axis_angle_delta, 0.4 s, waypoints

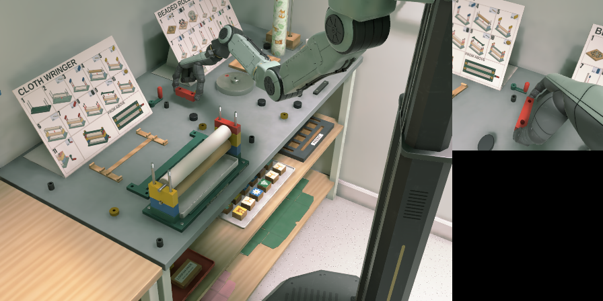R 622 -438 57, 14 34 -93, 92 -39 0, 51, tips 20 9 149, 19 105 150, 8 53 76, -13 50 68. Base. Camera 112 1189 1119, 17 -77 -62, -98 -22 0

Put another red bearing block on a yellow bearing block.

position: -1.3 7.1 2.4; rotation: 0.92 0.13 0.36 0.4; gripper: 3.6; thumb: 0.1 1.7 -0.1; index: 0.1 -1.8 0.0; middle: 0.0 0.0 0.0; ring: 0.0 0.0 0.0
base: 0.0 0.0 0.0
